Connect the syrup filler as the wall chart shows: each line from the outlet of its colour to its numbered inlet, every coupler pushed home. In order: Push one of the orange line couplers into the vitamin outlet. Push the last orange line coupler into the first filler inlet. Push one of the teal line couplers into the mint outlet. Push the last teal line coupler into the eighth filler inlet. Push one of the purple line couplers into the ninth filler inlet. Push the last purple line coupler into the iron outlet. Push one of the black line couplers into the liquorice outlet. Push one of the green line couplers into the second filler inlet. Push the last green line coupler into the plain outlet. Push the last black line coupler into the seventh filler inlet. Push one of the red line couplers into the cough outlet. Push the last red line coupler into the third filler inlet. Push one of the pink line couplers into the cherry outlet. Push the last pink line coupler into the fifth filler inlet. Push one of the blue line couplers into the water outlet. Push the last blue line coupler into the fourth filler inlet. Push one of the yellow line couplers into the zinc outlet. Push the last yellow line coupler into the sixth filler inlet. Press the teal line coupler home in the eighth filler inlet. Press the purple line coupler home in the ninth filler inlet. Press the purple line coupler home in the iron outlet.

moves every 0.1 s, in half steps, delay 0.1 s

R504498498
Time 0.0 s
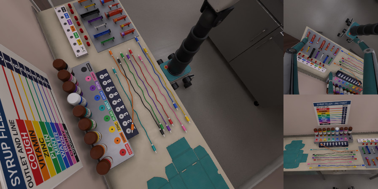C574 R493594451500600500547500412175t500404700i583548700m417548700e534538528

R497502490500502504500t500506500i495497500m505497500
R485508476499506510500t500512500i490494500m510494500
R465520453497512520500t500512500i490494500m510494500
R445532427494518531500t500511500i491495500m509495500
R424546402491524541500t500511500i490495500m510495500
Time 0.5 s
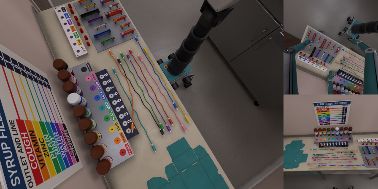C574 R490596447494600499544502410154t500417700i572542700m428542700e533533525

R409556386487530548500t500511500i490495500m509495500e463438436
R401562376483532552500t500511500i491495500m509495500e454434418
R399564372481530553500t500511500i491494500m509494500e445436402
R408560379480526552500t500511500i491494500m509494500e445444398
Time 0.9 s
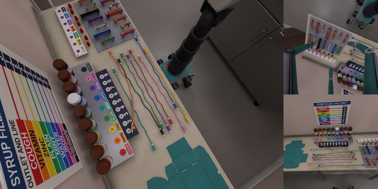C574 R474604430470595497528506404126t500432700i560535700m439535700e526520511

R421552395481522544500t500511500i490494500m510494500e449456400
R441538420482516535500t500511500i490495500m510495500
R465524448t500511500i490494500m510495500
R484510475491504512500t500512500i490494500m510494500
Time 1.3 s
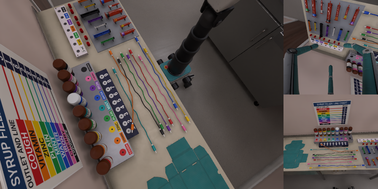C574 R461612415451587495516503401100t500445700i549528700m450528700e520514498

Rt500512500i490494500m510494500
Rt500512500i490494500m510494500
R502498499t500512500i489494500m511494500
Rt500512500i489494500m511494500
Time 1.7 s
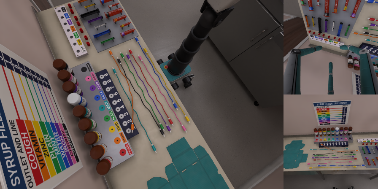C574 R458613412446584492515500401070t500460700i537521700m463521700e519514495

Rt500513500i489494500m511494500
Rt500511500i489494500m511494500
Rt500506500i495497500m505497500
Rt500503500i495497500m505497500
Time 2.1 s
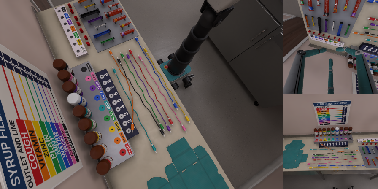C574 R458613412446584492515500401035t500478700i521512700m479513700e519514495

R507496496t500504499i495497499m505497499
Rt500501500i498499500m502498500
Rm501499500
Rt500498500i501500500
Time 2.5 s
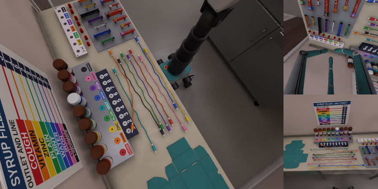C574 R458613412446584492515500401026t500481699i517510699m483510699e519514495

R504496500
hold
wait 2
B501505500
B503514500
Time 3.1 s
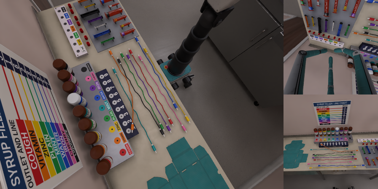C574 R459613412446584492515500401028t500479699i518510699m482510700e519514494

B505526500
B507536500
B509546499
B511553499
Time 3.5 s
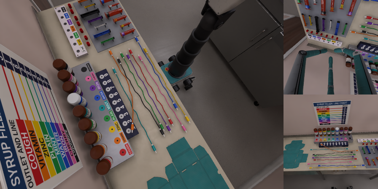C574 R461613402446584491515499401028t500479699i518510699m483510700e523512479

B512559499
B513564500
B514567500
B514569499
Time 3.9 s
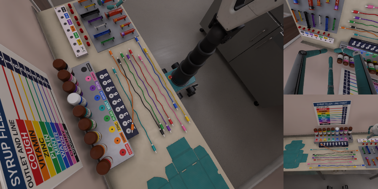C574 R469613380446584492515500401028t500479699i518510699m483510700e529512461

B514569499
B514568500
B513564500
B512559500
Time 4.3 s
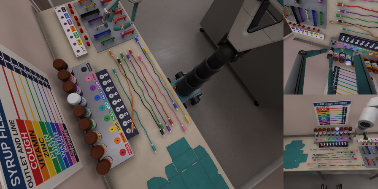C574 R477613352446584492514500401028t500479699i518510699m483510700e537513435

B511552499
B509545499
B507536500
B505526500
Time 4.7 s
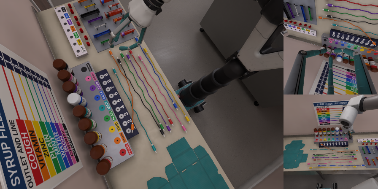C574 R484613330446584492514500401028t500479699i518510699m483510700e544514414

B503515500
hold
hold
hold
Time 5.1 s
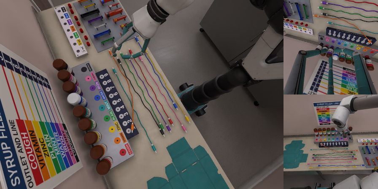C574 R486612323446584492514500401028t500479699i518510699m483510700e546514408

hold
hold
hold
hold
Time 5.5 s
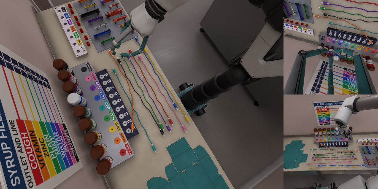C574 R485613325446584492514499401028t500479699i518510699m483510700e546514408

hold
hold
hold
R506502494502492499500
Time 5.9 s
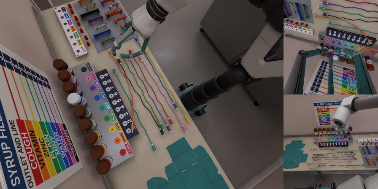C574 R486613324446584492514500401028t500479699i518510699m483510700e546513406

R509508488504484500500
R513514482506476499500
R515518478509470500500
R517520477509468500500
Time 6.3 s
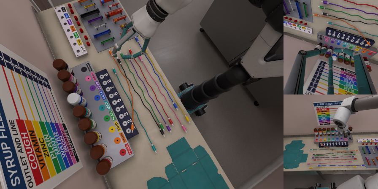C574 R487614322447584490522502403028t500479699i518510699m483510700e545514406

R519522476509466500500
R521524471510460501500
R521526468512454501500
R522530465513450502500
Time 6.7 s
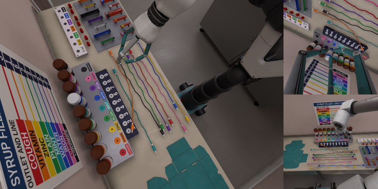C574 R489618319450585485538506408028t500479699i518510699m483510700e544515406

R524532464513450502500
R523530467511452503500
R524528469509454504500
R521526471509456504500
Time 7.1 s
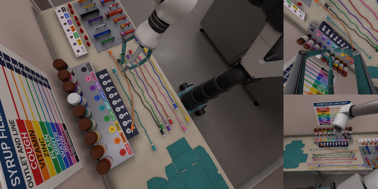C574 R492623313453586478560513421028t500479699i518510699m483510700e542517405

R521526471507456505500
R521526471507456505500
R521526471508456507500
R521526471508456507500
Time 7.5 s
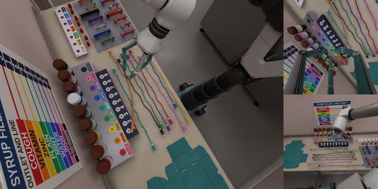C574 R495628307458586471579518441028t500479699i518510699m483510700e539520403

R521526471507456510500
R521528471506454511500
R522528470506454511500
R522528470506452511500
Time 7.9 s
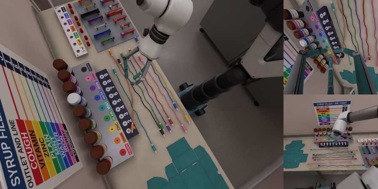C574 R498632302462585465589524462028t500479699i518510699m483510700e537522402

R521528468506454511500
R520528469504454512500
R521528468505454513500
R521528471503452514500
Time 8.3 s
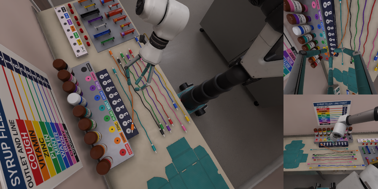C574 R501636298466585459594530483028t500479699i518510699m483510700e535524400

R522528470503452514500
R520528469503452514500
R520530469501454515500
R521528471502454517500
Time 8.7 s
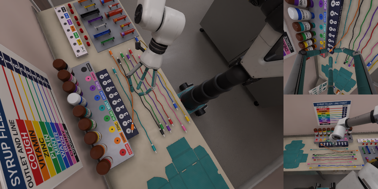C574 R505641292472583452592537511028t500479699i518510699m483510700e531527397

R521528471501456518500
R522526472501456518500
R522528472499456519500
R519528472499456519500e483524486
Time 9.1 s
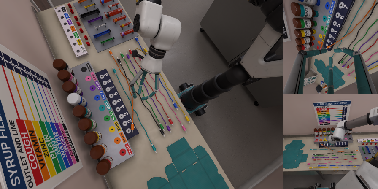C574 R507646288477581446583545532028t500479699i518510699m483510700e529529393

R519528472499456519500e482532492
R518530474499458519500e482534492
R517532477497460520500e482530487
R517534477496462518500
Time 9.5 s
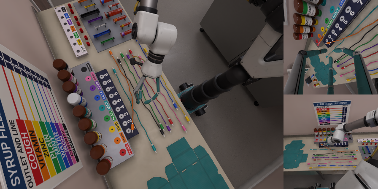C574 R510650284481579442570552548028t500479699i518510699m483510700e527532392

R517536477496464518500
R517538477496464518500
R517538477497464520500
R518542479495462521500
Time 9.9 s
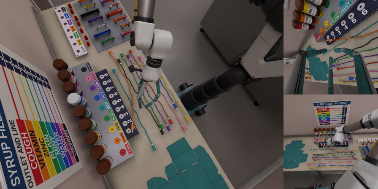C574 R512655280486576437554559560028t500479699i518510699m483510700e524535387

R516546480494462523500
R516552480493460524500
R513554482493462524500
R507548483494464522500
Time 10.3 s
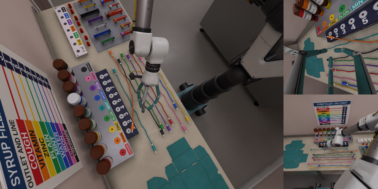C574 R514662277491573432533566567028t500479699i518510699m483510700e521542384

R503542485494470519500e486516449
R495534487495474516500e489498433
R492530489495478516500e491490425
R491520491495484512500e494490435
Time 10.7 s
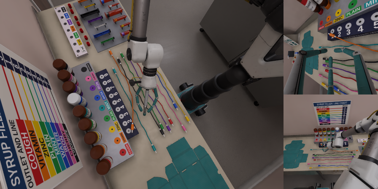C574 R514670274496570429512571569028t500479699i518510699m483510700e518546376

hold
hold
hold
hold
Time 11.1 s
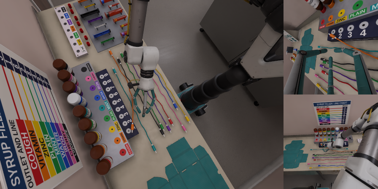C574 R513672273498568427505573568028t500479699i518510699m483510700e518545371

hold
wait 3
Re503498496
R504496498e505498497
Re508498498
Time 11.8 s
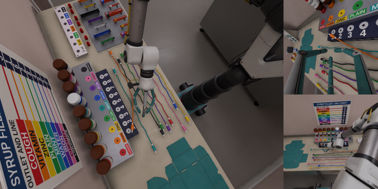C574 R513672273498568427505573568028t500479699i518510699m483510700e518545371

Re510498501
Re513500502
Re515502503
Re518502504
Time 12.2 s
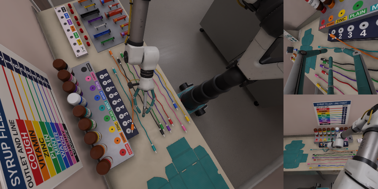C574 R513672273497568427505573568028t500479699i518510699m483510700e519545372

Re518502504
Re518504504
R504498500e517504502
R504500500e514504501
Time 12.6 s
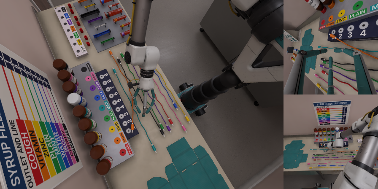C574 R513672273497568427505573568028t500479699i518510699m483510700e522547373

Re512504501
R504500498
hold
hold
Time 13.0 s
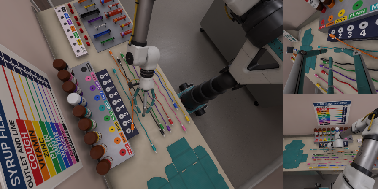C574 R513672273497568427505573568028t500479699i518510699m483510700e524547374

hold
R501500497
R488502491499498503500e497508495
R473506483500494504500e493516492
R460506476e490520490
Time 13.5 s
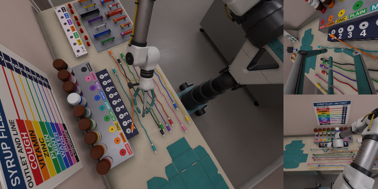C574 R513672273497568427505573568028t500479699i518510699m483510700e524547373

R452504474e490520490
R451500472e490518490
R454498475e490520494
R461496478e491520496
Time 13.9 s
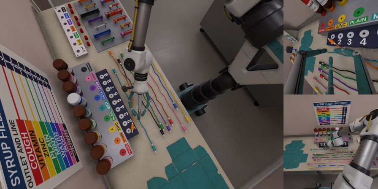C574 R506673269499568427502573568028t500479699i518510699m483510700e522550372

R470496482
R480496488
hold
hold
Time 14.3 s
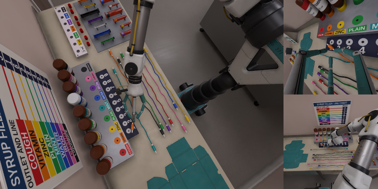C574 R500673266499568427502573568028t500479699i518510699m483510700e521552370

hold
hold
R504486503
R507470508
R512442526
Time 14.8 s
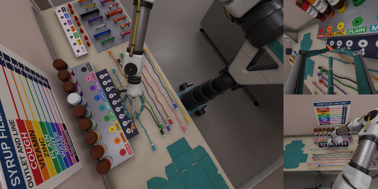C574 R500673266498568427502573568028t500479699i518510699m483510700e522551370

R519422544
R524406566e556416554
R530404581e566412564
R533416591e568424572
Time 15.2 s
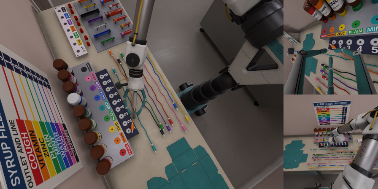C574 R502661273498568427502573568028t500479699i518510699m483510700e530538378

R534434593e566442576
R532458585e552464572
R528478573e539480561
R520490553e523492542
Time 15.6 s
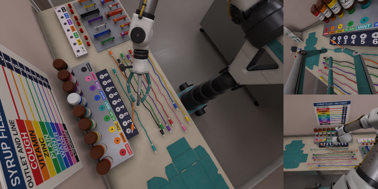C574 R506651287498568427502573568028t500479699i518510699m483510700e539531389

R513496532e512498526
Re505500513
hold
hold
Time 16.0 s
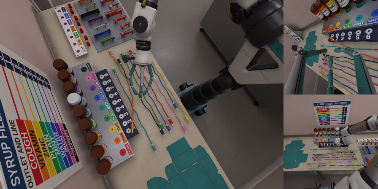C574 R508651293498568427502573568028t500479699i518510699m483510700e541530392

hold
R503498501
R497496504499502503500
R490490510497506504500
R479482520495510507500
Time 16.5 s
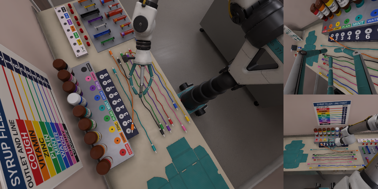C574 R508650293497568427502573568028t500479699i518510699m483510700e541530392

R467474531492514511500
R455468543491518514500
R446464552490522515500e532514571
R440462562489526517500e537520582
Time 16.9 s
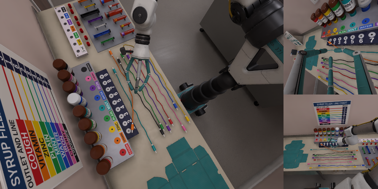C574 R501647298488565425503576565028t500479699i518510699m483510700e543531399

R439460572487530518500e544530594
R440462578485532519500e548542606
R444466582484534517500e551556611
R450474579483536516500e550572614
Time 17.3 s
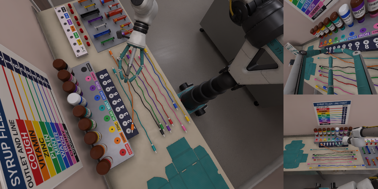C574 R489640311468556424506581558028t500479699i518510699m483510700e552536417

R458484575483536514500e549588612
R469496564483534511500
R481508549484532509500
R493518529484526504500
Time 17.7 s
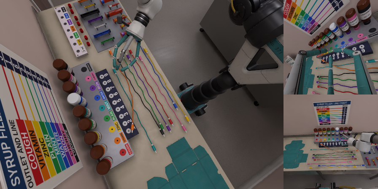C574 R481638322451547427510587548028t500479699i518510699m483510700e559550434

R507528505486520499500e521640573
R520534478486514496500e509644554
R532538451487508493500e498650538
R544538426489500492500e484648517
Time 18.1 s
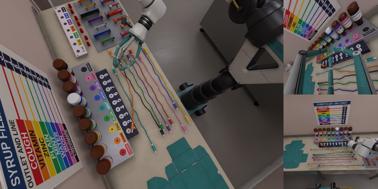C574 R482642322444542428516590540028t500479699i518510699m483510700e562572444

R557536403491492491500
R570528385493486492500
R581522372496478493500e452620467
R591514365499474494500e445604457
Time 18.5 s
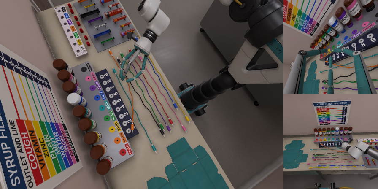C574 R492648306450541424518591537028t500479699i518510699m483510700e556595442

R599504363500468496500e440588444
R607500365504464498500e436572437
R610496375504462500500e439558433
R609492387506462503500e442544434
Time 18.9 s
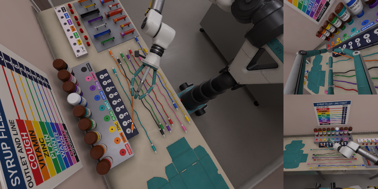C574 R506649287463542417514591540028t500479699i518510699m483510700e549607435

R607488399506464503500e445532436
R598488413507466505500e450522441
R590488427506468506500e457514446
R576490443506472506500e466508455
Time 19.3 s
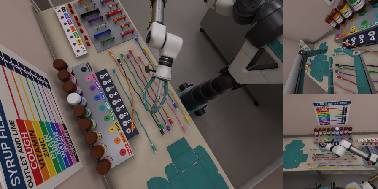C574 R524647270480545413502589545028t500479699i518510699m483510700e537614422

R563492457505478504500e475504466
R547494470505484504500e482500475
R532496480
hold
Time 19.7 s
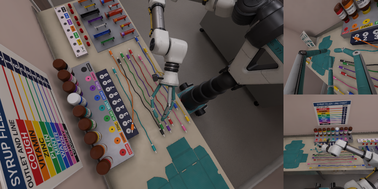C574 R532647265487547412495588547028t500479699i518510699m483510700e533615416

hold
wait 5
R505500497
hold
hold
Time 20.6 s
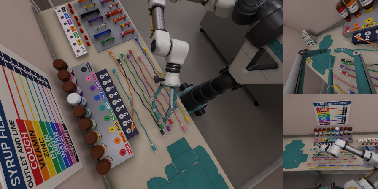C574 R533647264488547412495588548028t500479699i518510699m483510700e533616415

R504498498
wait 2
R487496500504498498500
R466498500507498496500
R432508500515498494500
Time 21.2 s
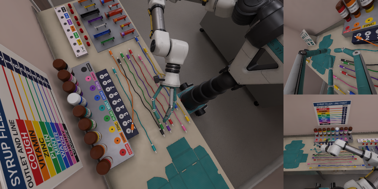C574 R532647264489548413495587549028t500479699i518510699m483510700e533615415

R405522501520498491500
R383544502526498488500
R372564503527496488500
R377580503527496488500
